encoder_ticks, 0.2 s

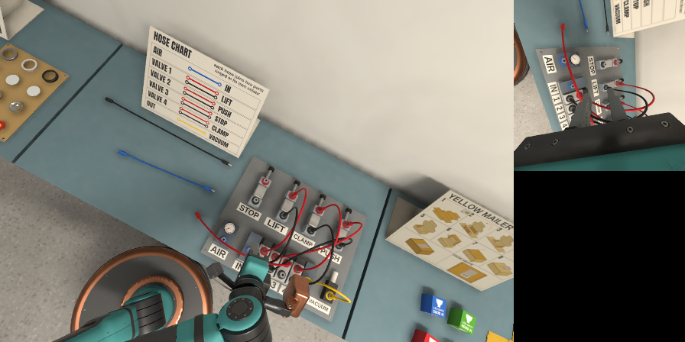R joints 30 -27 112 31 76 33, 448 -96 259, 54 27 -80, 74 32 60, 30. Base. Camera 369 -26 961, 33 9 -94, 68 -72 17
2394,1739,3317,2406,2911,2426,30,0,0,2048

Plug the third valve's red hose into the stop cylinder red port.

2278,1753,3314,2350,2889,2202,30,0,0,2048
